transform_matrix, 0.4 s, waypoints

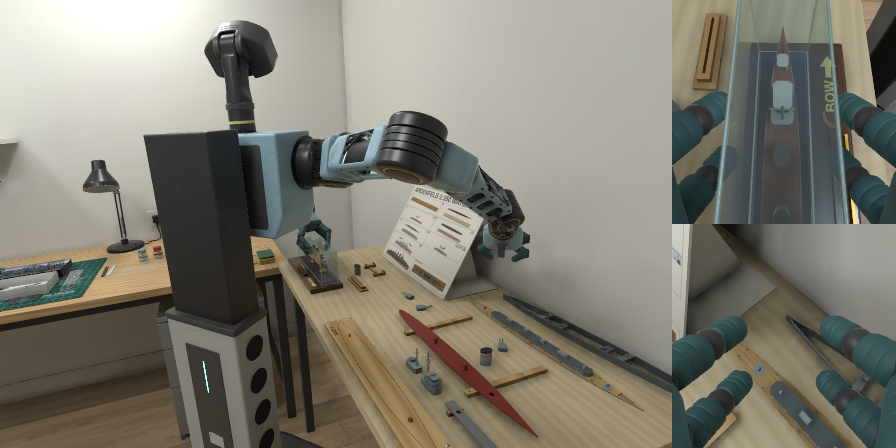R 327 -553 191, 77 6 -64, 8 -100 0, 40, tips 19 -28 131, 19 28 131, -19 28 131, -19 -28 131. L 404 48 106, -49 -55 -68, -75 66 0, 54, tips 19 34 131, 19 -36 131, -19 -36 131, -19 34 131. Base. Camera -670 -658 537, 83 48 -27, 49 -87 -6
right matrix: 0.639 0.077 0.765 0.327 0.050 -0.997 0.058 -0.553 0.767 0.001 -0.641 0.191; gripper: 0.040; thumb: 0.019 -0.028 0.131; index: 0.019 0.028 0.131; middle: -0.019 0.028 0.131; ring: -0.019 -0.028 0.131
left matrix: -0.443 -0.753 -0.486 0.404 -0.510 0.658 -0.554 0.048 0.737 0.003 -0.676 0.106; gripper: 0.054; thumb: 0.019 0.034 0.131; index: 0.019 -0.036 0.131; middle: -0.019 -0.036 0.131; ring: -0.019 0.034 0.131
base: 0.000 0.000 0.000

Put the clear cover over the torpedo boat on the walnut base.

right matrix: 0.640 0.077 0.765 0.326 0.050 -0.997 0.058 -0.553 0.767 0.001 -0.642 0.192; gripper: 0.039
left matrix: -0.444 -0.754 -0.485 0.404 -0.512 0.657 -0.553 0.048 0.735 0.003 -0.678 0.106; gripper: 0.070; thumb: 0.019 0.045 0.131; index: 0.019 -0.047 0.131; middle: -0.019 -0.047 0.131; ring: -0.019 0.045 0.131
